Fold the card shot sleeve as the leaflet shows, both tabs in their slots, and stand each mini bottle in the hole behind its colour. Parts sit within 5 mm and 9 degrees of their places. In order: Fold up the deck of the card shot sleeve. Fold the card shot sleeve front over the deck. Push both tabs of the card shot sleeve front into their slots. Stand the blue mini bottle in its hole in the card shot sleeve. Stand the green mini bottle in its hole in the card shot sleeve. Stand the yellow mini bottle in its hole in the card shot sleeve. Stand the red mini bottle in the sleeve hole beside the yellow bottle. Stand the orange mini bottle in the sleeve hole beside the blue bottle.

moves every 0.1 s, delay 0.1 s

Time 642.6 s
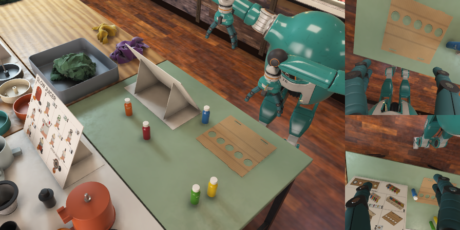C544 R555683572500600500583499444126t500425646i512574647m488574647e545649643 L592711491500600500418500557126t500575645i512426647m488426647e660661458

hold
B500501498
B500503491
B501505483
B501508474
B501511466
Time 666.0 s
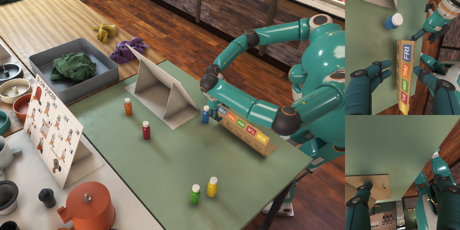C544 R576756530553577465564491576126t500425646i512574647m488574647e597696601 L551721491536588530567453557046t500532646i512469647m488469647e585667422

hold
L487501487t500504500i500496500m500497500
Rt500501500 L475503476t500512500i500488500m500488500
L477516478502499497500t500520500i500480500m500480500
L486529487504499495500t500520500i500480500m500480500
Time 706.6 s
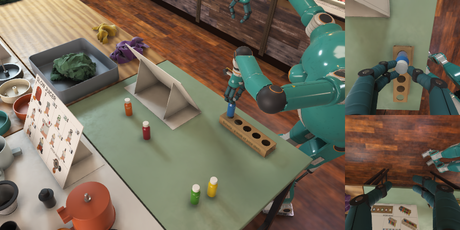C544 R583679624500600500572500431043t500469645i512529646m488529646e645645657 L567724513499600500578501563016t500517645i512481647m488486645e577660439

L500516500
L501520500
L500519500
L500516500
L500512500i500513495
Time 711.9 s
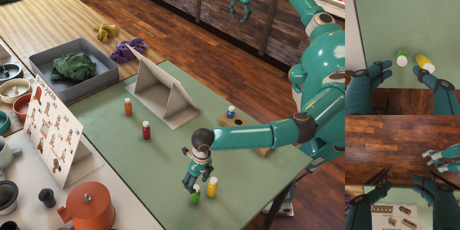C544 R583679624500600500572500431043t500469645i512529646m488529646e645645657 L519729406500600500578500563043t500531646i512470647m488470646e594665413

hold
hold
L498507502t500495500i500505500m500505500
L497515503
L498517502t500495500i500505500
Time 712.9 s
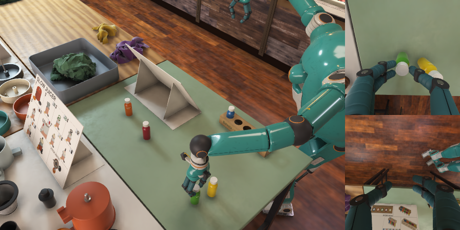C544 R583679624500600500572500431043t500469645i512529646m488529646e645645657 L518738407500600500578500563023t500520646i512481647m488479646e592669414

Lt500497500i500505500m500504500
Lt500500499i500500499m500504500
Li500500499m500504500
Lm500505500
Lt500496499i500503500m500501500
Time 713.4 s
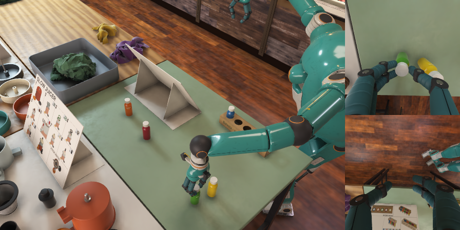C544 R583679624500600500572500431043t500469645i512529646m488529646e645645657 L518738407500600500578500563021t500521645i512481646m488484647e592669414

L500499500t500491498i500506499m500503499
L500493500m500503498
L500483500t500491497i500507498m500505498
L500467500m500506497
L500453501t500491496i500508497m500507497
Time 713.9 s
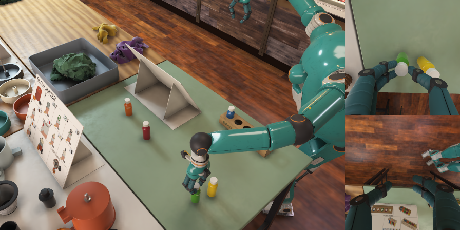C544 R583679624500600500572500431043t500469645i512529646m488529646e645645657 L518730407500600500578500563018t500518645i512481647m488483646e593666414

L503447504t500490496i500509497e502475501
L507451510t500489496i500510497m500508498
L516466523i500511496m500508497
L525483535
L529496541t500488496
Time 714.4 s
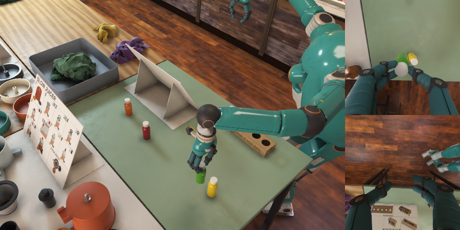C544 R583679624500600500572500431043t500469645i512529646m488529646e645645657 L525709417500600499578501563018t500518645i512482646m488484646e600655409

L530504544
L531507545501500499500
L531507545
L531508545
L531508544
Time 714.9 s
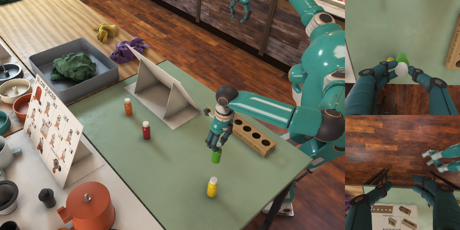C544 R583679624500600500572500431043t500469645i512529646m488529646e645644657 L542712441500600499578501562018t500518645i512482646m488484646e608653404

L530507544
L531507544
L531507544e495497504
L530507544
L530506544
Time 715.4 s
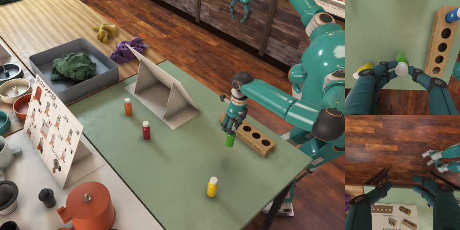C544 R583679624500600500572500431043t500469645i512529646m488529646e645644657 L560716465500600499578500562018t500518645i512482646m488484646e606652406

L530507543
L530506543
L528506540
L518506525e484500513
L506506508
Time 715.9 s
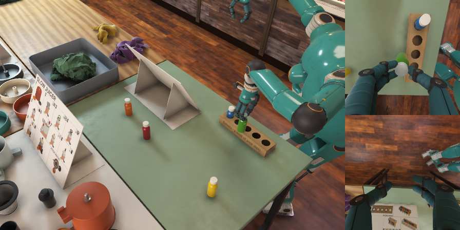C544 R583679625500600500572500431043t500469645i512529646m488529646e645645657 L575719485500600499578500562018t500518645i512482646m488484646e596654413

L500504500
hold
hold
hold
L509501509
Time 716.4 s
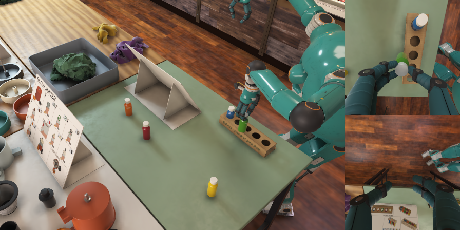C544 R583679624500600500572500431043t500469645i512529646m488529646e645645657 L575720485500600500578500563018t500518645i512482646m488484646e596654413

L518503516
L519505517
L515507514
L508509508
L504509503500500500500
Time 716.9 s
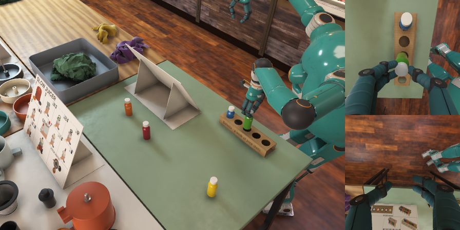C544 R583679625500600500572500431043t500469645i512529646m488529646e645645657 L583724493500600500578500563018t500518645i512482646m488484646e590656418

L501509501
L500511500
L500516500
L500520500
L500519499
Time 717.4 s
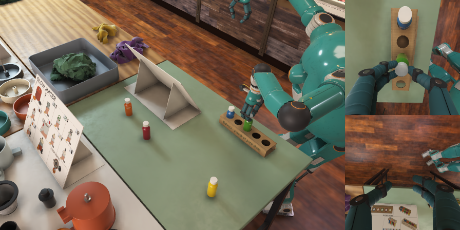C544 R583679624500600500572500431043t500469645i512529646m488529646e645645657 L583732493500600500578500562018t500518645i512482646m488484646e589660419

L500516500
L500512500
L500507500e499500501
L500503500
hold
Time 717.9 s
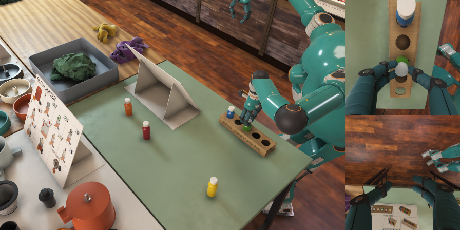C544 R583679624500600500572500431043t500469645i512529646m488529646e645645657 L583737493500600500578500562017t500518645i512482646m488484646e588662419

hold
Lt500491497i500508497m500505499
Lt500497499i500503499m500502500
Lt500501500i500499500m500499500
Lt500502500i500498500m500498500
Lt500503500i500497500m500497500
Lt500504500i500496500m500496500
Lt500511500i500490500m500488500
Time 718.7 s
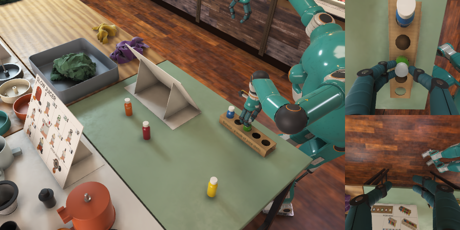C544 R583679624500600500572500431043t500469645i512529646m488529646e645645657 L583737493500600500578500562025t500522645i512479646m488481646e588662420

Li500492500
Li500494500
hold
hold
L500499500
L500496500
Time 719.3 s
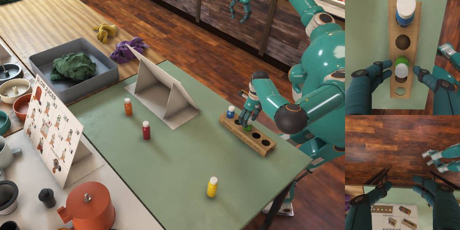C544 R583679624500600500572500431043t500469645i512529646m488529646e645645657 L583737493500600500578500562044t500531645i512470646m488470646e588662419

L500485500
L499474498
L493474488
L485480475
L479490463
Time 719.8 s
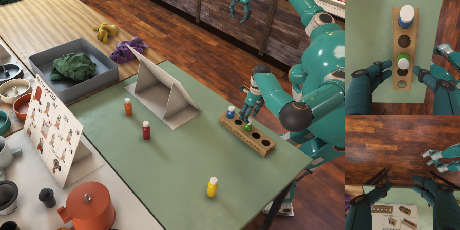C544 R583679625500600499572500431043t500469645i512529646m488529646e645645657 L580726487500600500578500562044t500531645i512470646m488470646e594656414

L475498456
L473501454
L473501454
L473501454
L473501454
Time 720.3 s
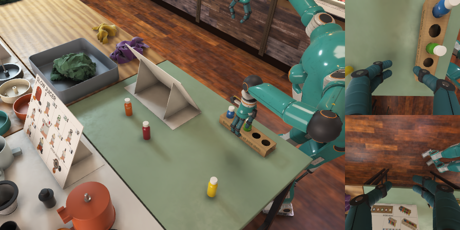C544 R583679624500600499572500431043t500469645i512529646m488529646e645645657 L566726465500600500578499563044t500531645i512470646m488470646e609654403

L473501454
L473501454
L473501454
L473501454
L473501454e499499501
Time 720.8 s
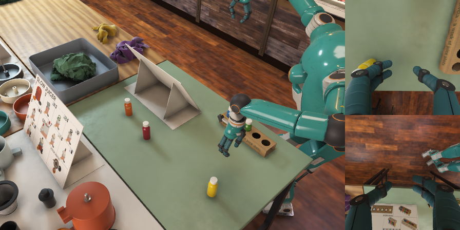C544 R583679624500600500572500431043t500469645i512529646m488529646e645645657 L549727437501600501578499563044t500531645i512470646m488470646e614654400

L473501454
L473500454
L476502457
L485504474
L495505492
